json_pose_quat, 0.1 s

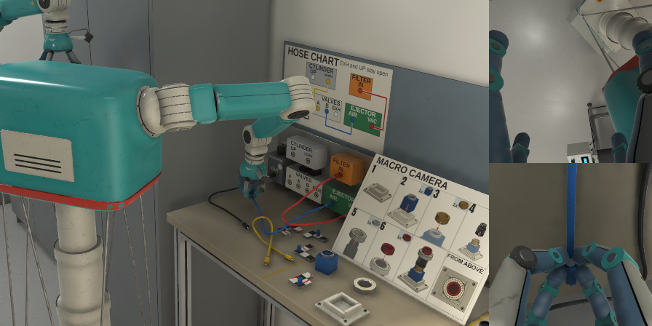R 451 -341 51, 13 11 -99, 11 99 12, 13, tips 0 -11 122, 11 0 122, 0 15 123, -14 0 123. L 239 179 428, 0 0 -100, 0 -100 0, 126, tips 0 73 123, 73 0 123, 0 -73 123, -73 0 123. Camera -1181 -843 835, 88 28 -37, 32 -95 3
{"right": {"position": [0.451, -0.341, 0.051], "rotation": [0.060, 0.061, 0.995, 0.059], "gripper": 0.013, "thumb": [0.000, -0.011, 0.122], "index": [0.011, 0.000, 0.122], "middle": [0.000, 0.015, 0.123], "ring": [-0.014, 0.000, 0.123]}, "left": {"position": [0.239, 0.179, 0.428], "rotation": [0.002, 1.000, 0.000, 0.002], "gripper": 0.126, "thumb": [0.000, 0.073, 0.123], "index": [0.073, 0.000, 0.123], "middle": [0.000, -0.073, 0.123], "ring": [-0.073, 0.000, 0.123]}}

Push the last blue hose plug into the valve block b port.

{"right": {"position": [0.451, -0.348, 0.054], "rotation": [0.068, 0.087, 0.992, 0.058], "gripper": 0.000, "thumb": [0.000, -0.001, 0.116], "index": [-0.005, 0.000, 0.113], "middle": [0.000, -0.005, 0.112], "ring": [0.006, 0.000, 0.112]}}
